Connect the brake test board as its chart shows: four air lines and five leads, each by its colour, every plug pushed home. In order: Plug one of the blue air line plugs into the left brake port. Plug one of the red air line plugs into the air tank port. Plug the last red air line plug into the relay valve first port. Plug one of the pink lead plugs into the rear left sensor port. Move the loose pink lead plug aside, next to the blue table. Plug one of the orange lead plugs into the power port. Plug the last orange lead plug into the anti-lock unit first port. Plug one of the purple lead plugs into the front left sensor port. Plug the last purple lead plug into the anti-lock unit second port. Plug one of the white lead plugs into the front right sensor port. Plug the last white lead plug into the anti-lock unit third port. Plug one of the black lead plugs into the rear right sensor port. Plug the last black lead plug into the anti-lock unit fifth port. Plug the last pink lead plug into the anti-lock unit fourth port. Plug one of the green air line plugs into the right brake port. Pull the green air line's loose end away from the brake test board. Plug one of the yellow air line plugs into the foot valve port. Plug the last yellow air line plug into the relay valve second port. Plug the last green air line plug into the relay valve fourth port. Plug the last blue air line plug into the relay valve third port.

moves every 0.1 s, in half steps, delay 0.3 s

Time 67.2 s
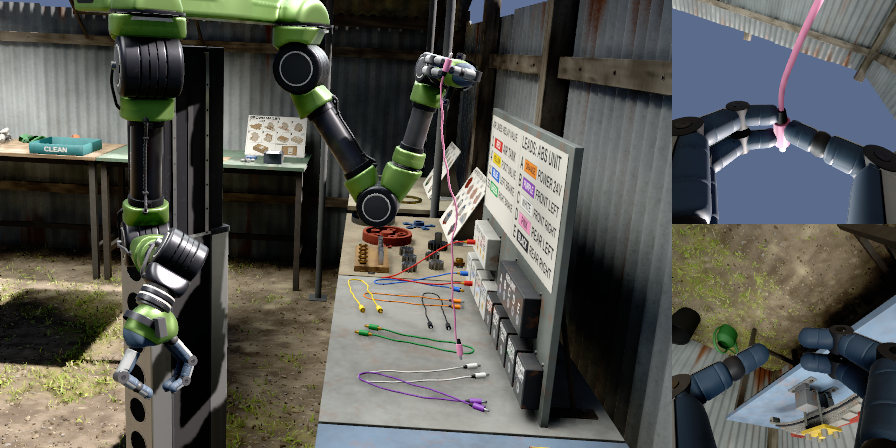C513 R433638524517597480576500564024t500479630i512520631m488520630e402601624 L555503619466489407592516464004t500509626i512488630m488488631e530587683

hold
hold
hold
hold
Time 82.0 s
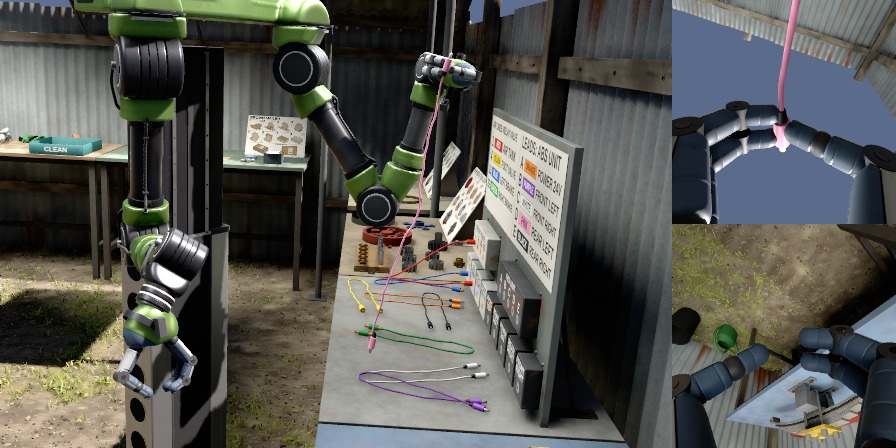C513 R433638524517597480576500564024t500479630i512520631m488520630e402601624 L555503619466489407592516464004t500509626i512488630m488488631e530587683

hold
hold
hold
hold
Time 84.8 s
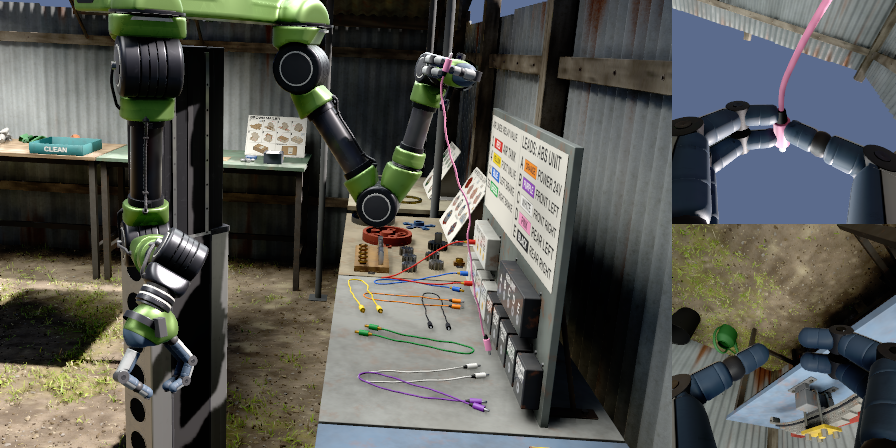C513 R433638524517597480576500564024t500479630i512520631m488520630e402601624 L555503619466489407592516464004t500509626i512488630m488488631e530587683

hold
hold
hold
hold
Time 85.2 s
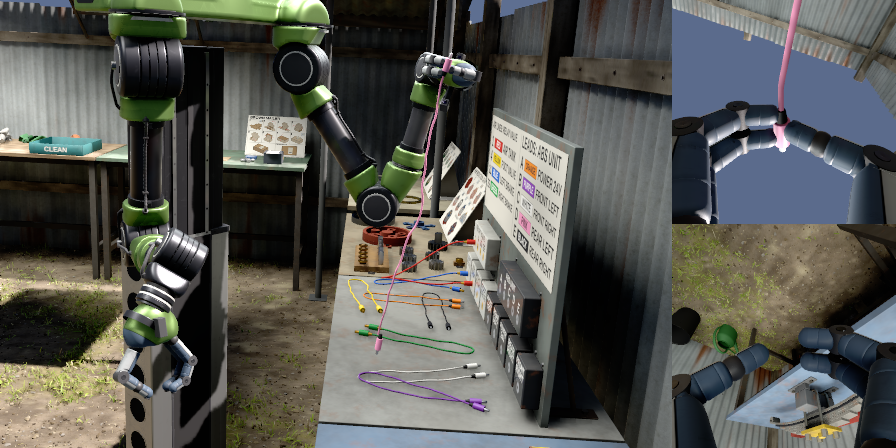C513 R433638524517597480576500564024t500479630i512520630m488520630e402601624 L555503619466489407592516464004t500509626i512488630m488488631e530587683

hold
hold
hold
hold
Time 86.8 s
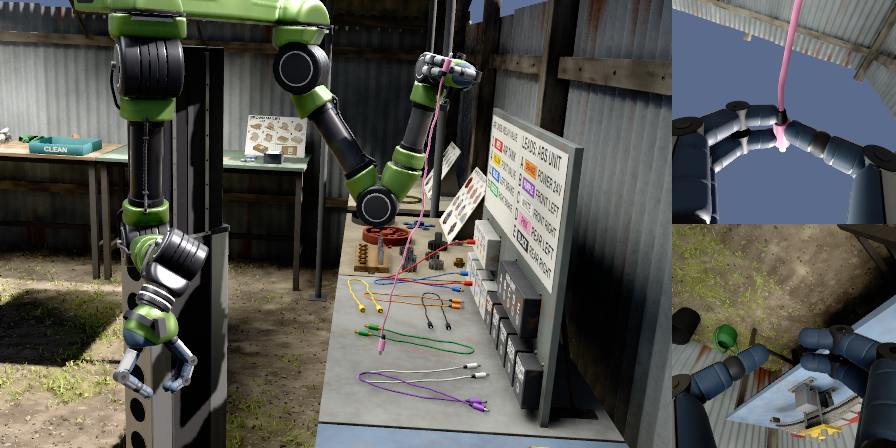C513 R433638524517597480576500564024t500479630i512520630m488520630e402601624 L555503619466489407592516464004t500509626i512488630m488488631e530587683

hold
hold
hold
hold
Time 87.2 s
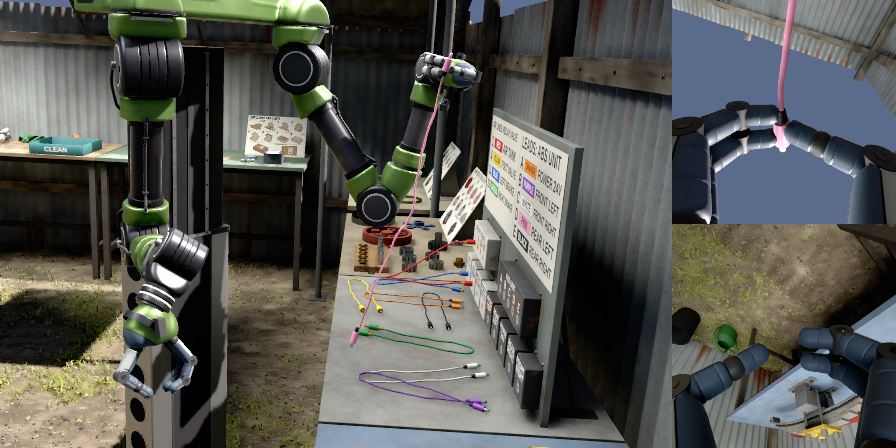C513 R433638524517597480576500564024t500479630i512520631m488520630e402601624 L555503619466489407592516464004t500509626i512488630m488488631e530587683

hold
hold
hold
hold
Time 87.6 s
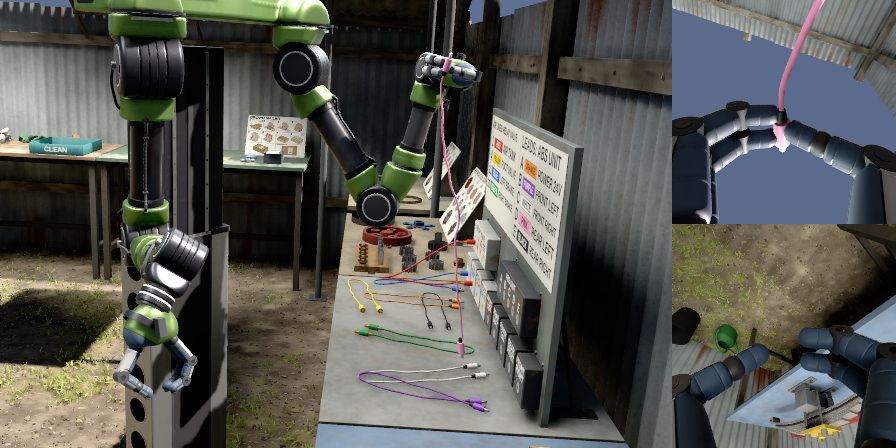C513 R433638524517597480576500564024t500479630i512520630m488520630e402601623 L555503619466489407592516464004t500509626i512488630m488488631e530587683

hold
hold
hold
hold
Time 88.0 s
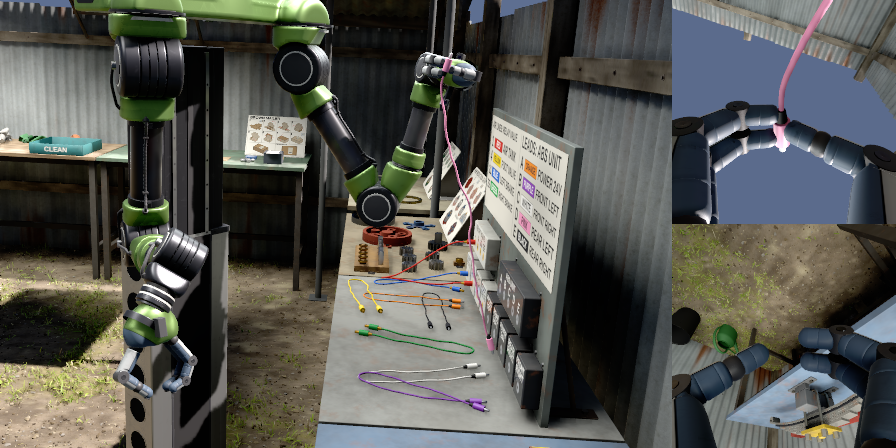C513 R433638524517597480576500564024t500479630i512520631m488520630e402601624 L555503619466489407592516464004t500509626i512488630m488488631e530587683

hold
hold
hold
hold
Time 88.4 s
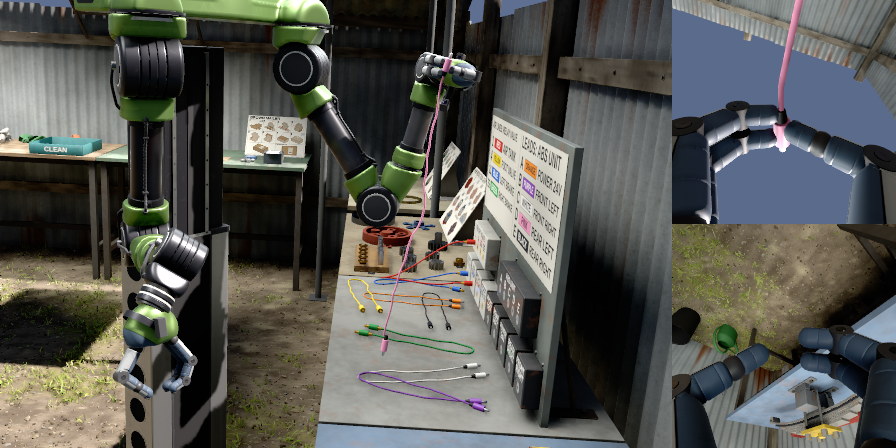C513 R433638524517597480576500564024t500479630i512520631m488520630e402601624 L555503619466489407592516464004t500509626i512488630m488488631e530587683

hold
hold
hold
hold
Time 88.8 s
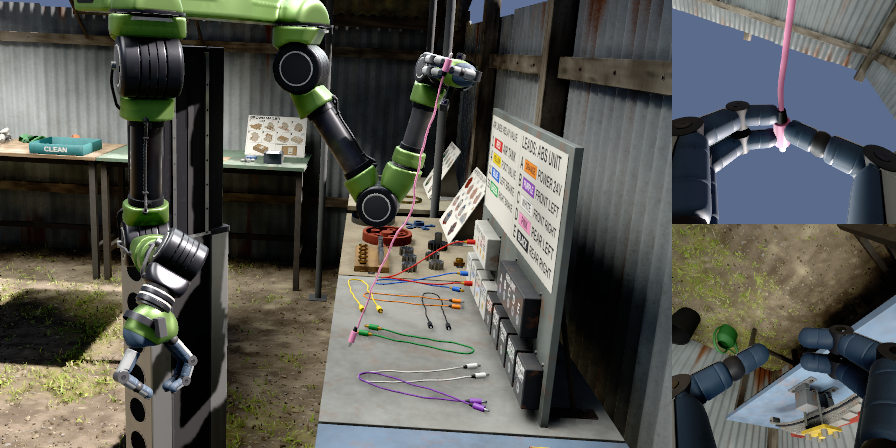C513 R433638524517597480576500564024t500479630i512520631m488520630e402601624 L555503619466489407592516464004t500509626i512488630m488488631e530587683

B499500499
B492501489
B481503472
B469505456
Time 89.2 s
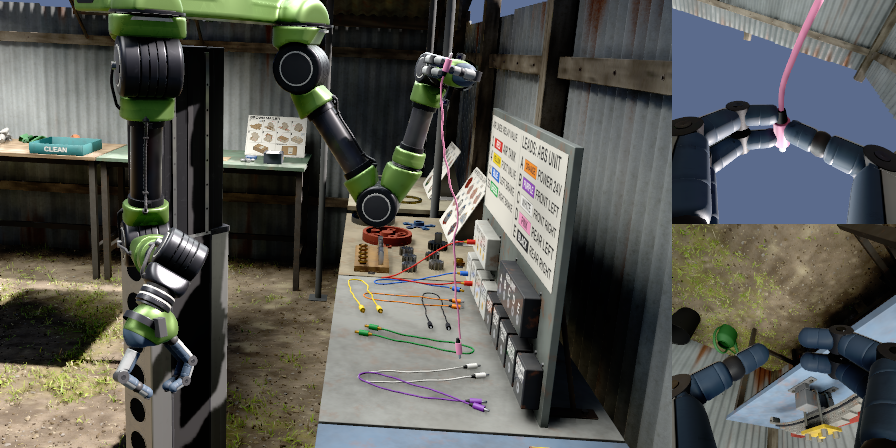C513 R433638524517597480576500564024t500479630i512520631m488520630e402601623 L555503619466489407592516464004t500509626i512488630m488488631e530587683

B463507448
B464507449
B473505460
B486502479
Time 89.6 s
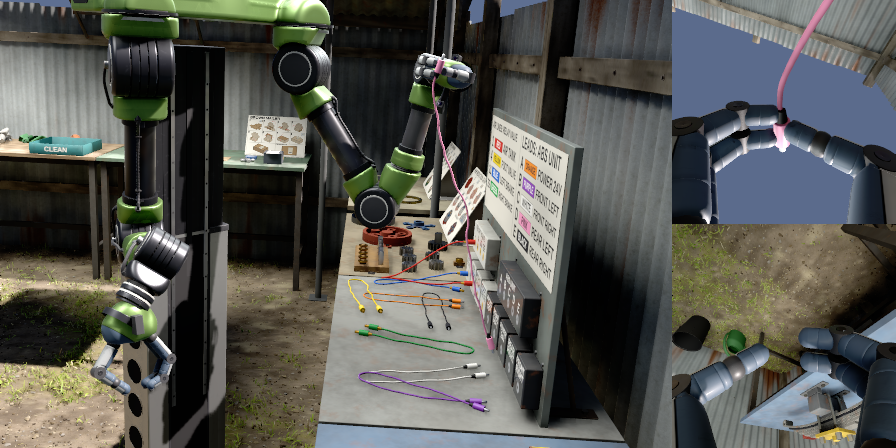C513 R419639528515597479581500559024t500479630i512520631m488520630e394601631 L549504613459489409589517458004t500509626i512488630m488488631e527587681

hold
hold
hold
hold
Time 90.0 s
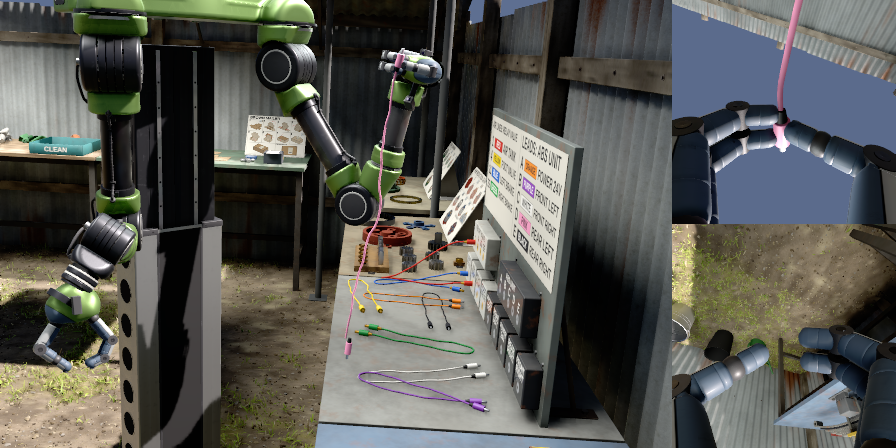C513 R393638543514596477587500549024t500479630i512520630m488520630e383601645 L530502614449489415584515448004t500509626i512488630m488488631e520587678

hold
hold
L492496509
hold
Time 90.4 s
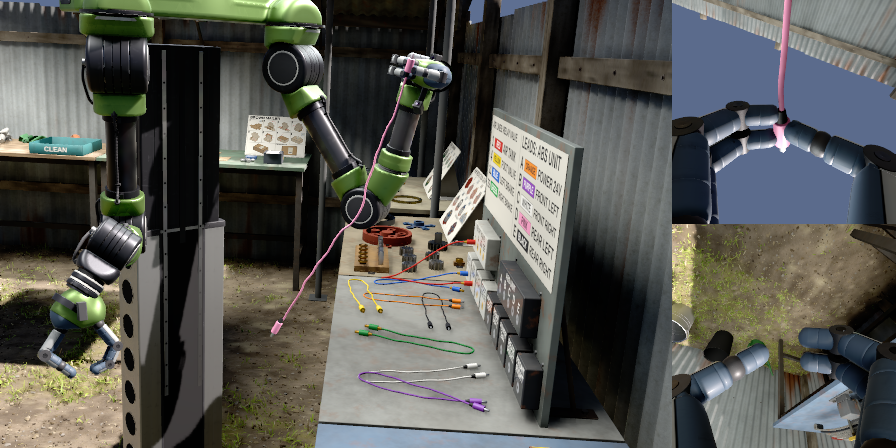C513 R396639539512597478587500549024t500479630i512520630m488520630e384601644 L535504609449490415584517448004t500509626i512488630m488488631e521587678

hold
hold
hold
hold
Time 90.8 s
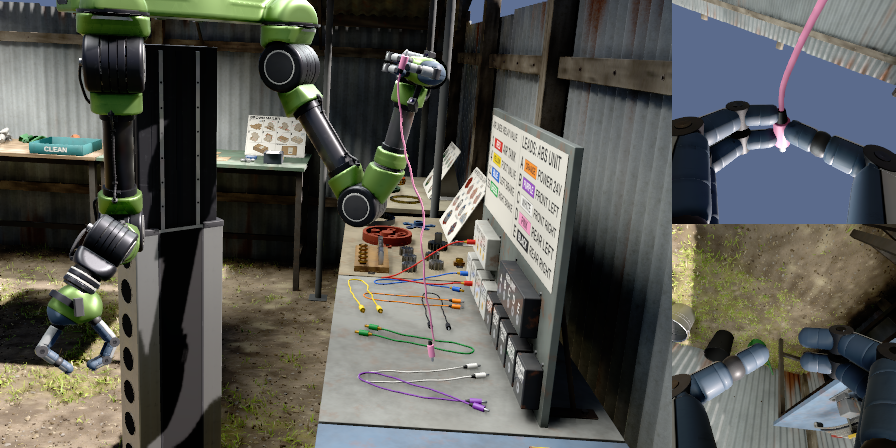C513 R394638541513596477587500549024t500479630i512520630m488520630e384601645 L533503612449489415584516448004t500509626i512488630m488488631e521587678

hold
hold
hold
hold
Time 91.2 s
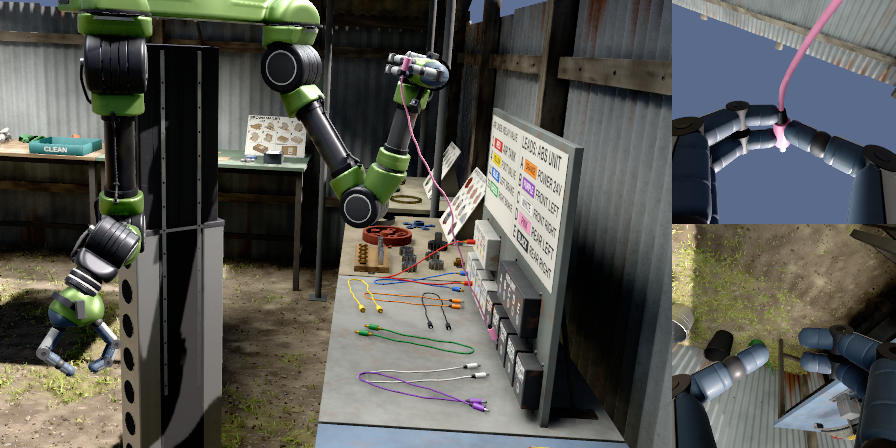C513 R395639540513597478587500549024t500479630i512520630m488520630e384601644 L534503610449489415584516448004t500509626i512488630m488488631e521587678

hold
hold
hold
hold
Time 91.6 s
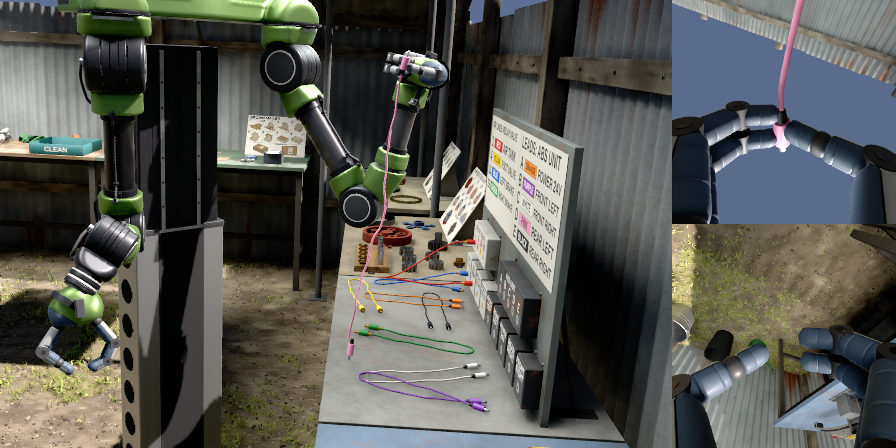C513 R395638541513597477587500549024t500479630i512520630m488520630e384601644 L533503611449489415584516448004t500509626i512488630m488488631e521587678

L498528503
L499560502
L502602501
L501630506
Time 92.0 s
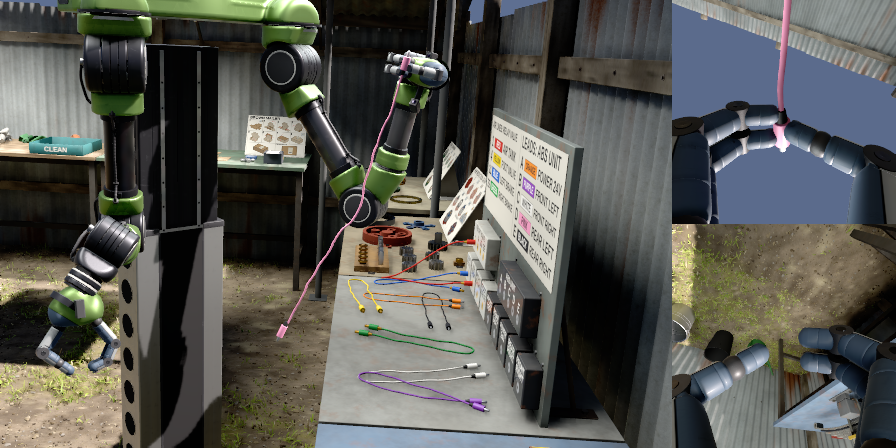C513 R395638540513597477587500549024t500479630i512520630m488520630e384601644 L533503611449489415584516448004t500509626i512488630m488488631e521587678

L498650515
L492656528
L484650549
L476638570
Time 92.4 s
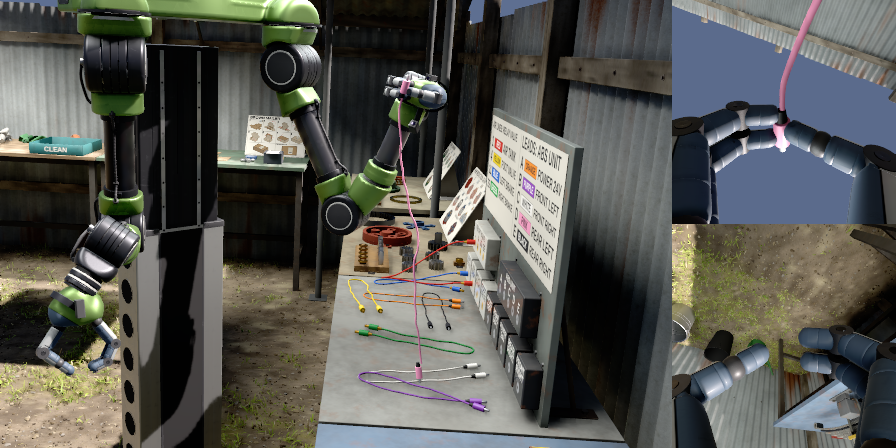C513 R395639540513597477587500549024t500479630i512520630m488520630e384601644 L534518611449489415584516448004t500509626i512488630m488488631e508595684

L467622595
L464608612
L469602622
L479602621
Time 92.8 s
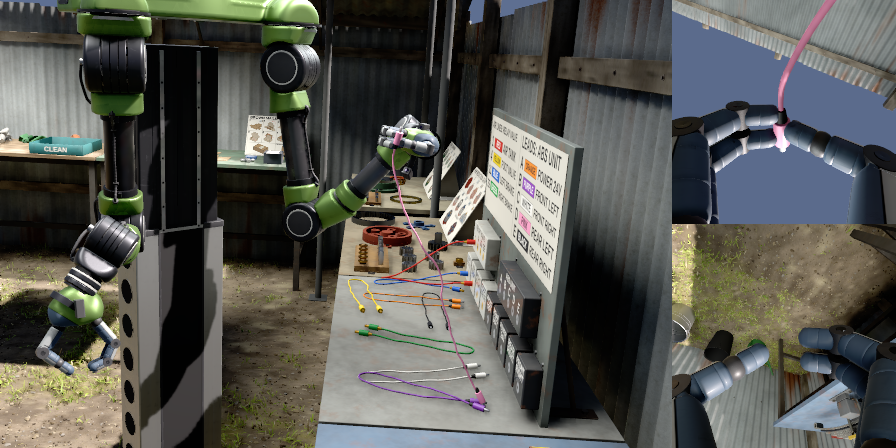C513 R395638541513597477587500549024t500479630i512520630m488520630e384601644 L532543618449489415584516448004t500509626i512488630m488488631e483602695

L493606621
L509610618
L523610618
L533610614503498502500
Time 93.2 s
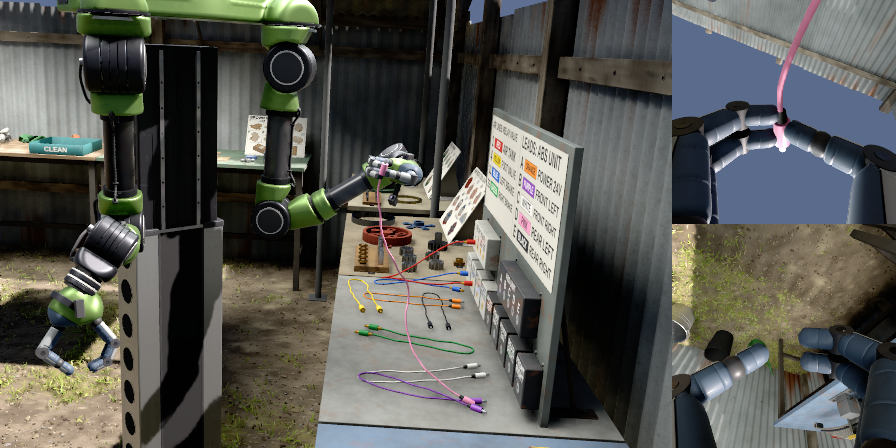C513 R395638541513597477587500549024t500479630i512520630m488520630e384601644 L527562637450489414584516448004t500509626i512488630m488488631e463602698

L537600608514480516500
L540590598527460533500
L544582588538442549500
L550580583546432559500
